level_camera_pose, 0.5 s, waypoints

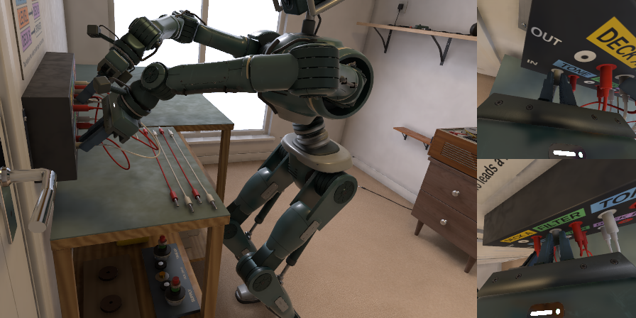R -329 227 760, -55 68 -47, -37 31 88, 12. L -292 298 675, -73 68 -7, -37 -31 88, 12. Base. Camera 448, 4 41 91, 99 -11 0
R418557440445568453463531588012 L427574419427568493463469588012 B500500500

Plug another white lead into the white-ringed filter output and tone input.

R418557440443567452463531587026 L427574419426567493463468587025
